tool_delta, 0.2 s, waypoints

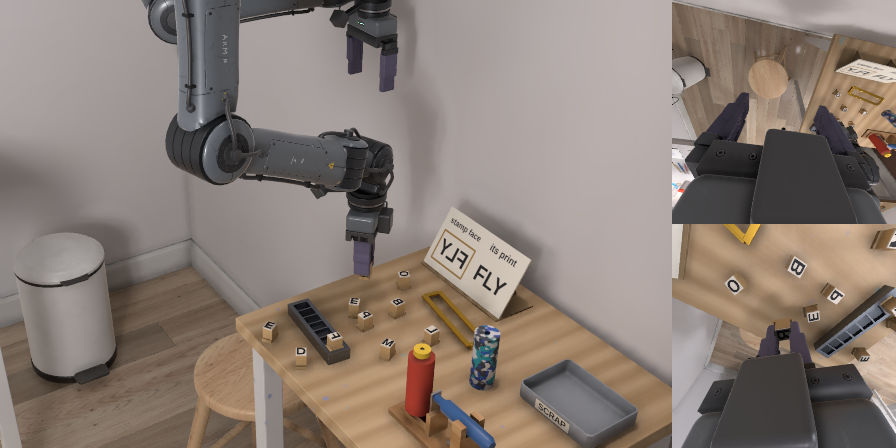R 61 911 1389, 0 100 1, -24 1 -97, 19. L 74 668 1673, 0 100 0, 55 0 -83, 94. Base. Camera 1789, 1 51 86, 100 -1 0

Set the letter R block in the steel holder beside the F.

R483556500499501538493 L500500500500500500500 B499500500
